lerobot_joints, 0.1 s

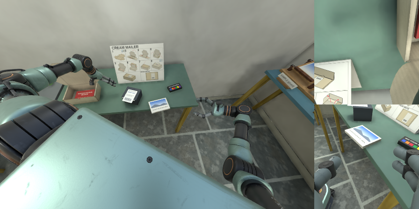R joints 28 2 60 71 -95 -12, 542 -38 125, -9 94 -34, 98 14 12, 79, tips 0 -48 146, 12 48 146, -12 48 147. L joints -16 79 79 79 -60 -78, 413 657 117, 19 8 -98, -37 93 1, 126, tips 0 89 136, 12 -88 138, -12 -88 138. Torso joints 766. Base. Head 28 58. Camera 111 30 713, 47 25 -85, 47 -88 0
{"right_j1.pos": 28.2, "right_j2.pos": 2.0, "right_j3.pos": 59.6, "right_j4.pos": 71.5, "right_j5.pos": -95.2, "right_j6.pos": -11.8, "right_grip.pos": 63, "right_thumb_x.pos": 0.0, "right_thumb_y.pos": -48.4, "right_thumb_z.pos": 145.8, "right_index_x.pos": 11.5, "right_index_y.pos": 47.9, "right_index_z.pos": 146.4, "right_middle_x.pos": -11.5, "right_middle_y.pos": 48.0, "right_middle_z.pos": 146.8, "left_j1.pos": -16.5, "left_j2.pos": 78.9, "left_j3.pos": 79.2, "left_j4.pos": 79.3, "left_j5.pos": -60.0, "left_j6.pos": -77.9, "left_grip.pos": 100, "left_thumb_x.pos": 0.0, "left_thumb_y.pos": 89.4, "left_thumb_z.pos": 136.1, "left_index_x.pos": 11.5, "left_index_y.pos": -88.4, "left_index_z.pos": 137.6, "left_middle_x.pos": -11.5, "left_middle_y.pos": -88.4, "left_middle_z.pos": 137.5, "t1.pos": 766.3, "forward.pos": 0.0, "left.pos": 0.0, "turn_left.pos": 0.0, "pan.pos": 27.9, "tilt.pos": 58.1}

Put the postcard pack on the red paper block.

{"right_j1.pos": 28.6, "right_j2.pos": 1.9, "right_j3.pos": 59.0, "right_j4.pos": 71.2, "right_j5.pos": -95.1, "right_j6.pos": -12.0, "right_grip.pos": 63, "right_thumb_x.pos": 0.0, "right_thumb_y.pos": -48.4, "right_thumb_z.pos": 145.8, "right_index_x.pos": 11.5, "right_index_y.pos": 47.9, "right_index_z.pos": 146.4, "right_middle_x.pos": -11.5, "right_middle_y.pos": 47.9, "right_middle_z.pos": 146.8, "left_j1.pos": -15.2, "left_j2.pos": 77.8, "left_j3.pos": 78.7, "left_j4.pos": 78.4, "left_j5.pos": -61.0, "left_j6.pos": -78.5, "left_grip.pos": 100, "left_thumb_x.pos": 0.0, "left_thumb_y.pos": 89.6, "left_thumb_z.pos": 136.0, "left_index_x.pos": 11.5, "left_index_y.pos": -88.0, "left_index_z.pos": 137.5, "left_middle_x.pos": -11.5, "left_middle_y.pos": -88.0, "left_middle_z.pos": 137.4, "t1.pos": 766.3, "forward.pos": -1.0, "left.pos": -0.4, "turn_left.pos": -0.3, "pan.pos": 27.9, "tilt.pos": 58.1}
